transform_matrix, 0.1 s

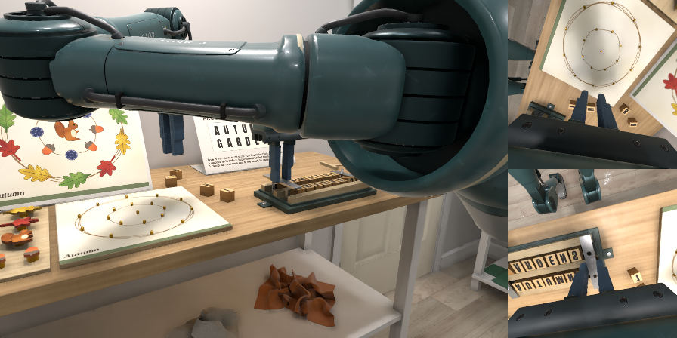R 390 106 60, 0 -1 -100, -3 100 -1, 17. L 464 302 119, -1 -2 -100, 95 30 -1, 18. Base. Camera -133 480 234, 83 -49 -25, -51 -86 2
right matrix: -1.000 -0.027 -0.005 0.390 -0.027 1.000 -0.007 0.106 0.005 -0.006 -1.000 0.060; gripper: 0.017
left matrix: -0.304 0.953 -0.006 0.464 0.952 0.304 -0.023 0.302 -0.020 -0.012 -1.000 0.119; gripper: 0.018
base: 0.000 0.000 0.000

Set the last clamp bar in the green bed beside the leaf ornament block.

right matrix: -1.000 -0.028 -0.005 0.392 -0.028 1.000 -0.007 0.106 0.005 -0.007 -1.000 0.060; gripper: 0.000
